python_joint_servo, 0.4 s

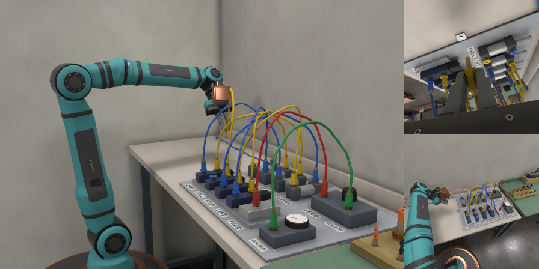R joints -31 -13 110 -38 88 108, 514 113 166, 26 -56 -79, 95 31 9, 15. Camera 444 -1340 453, -2 98 -21, 100 1 -2
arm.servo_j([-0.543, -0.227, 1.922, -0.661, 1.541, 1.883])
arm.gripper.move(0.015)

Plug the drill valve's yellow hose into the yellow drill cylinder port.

arm.servo_j([-0.451, -0.168, 1.978, -1.042, 1.484, 1.802])
arm.gripper.move(0.000)
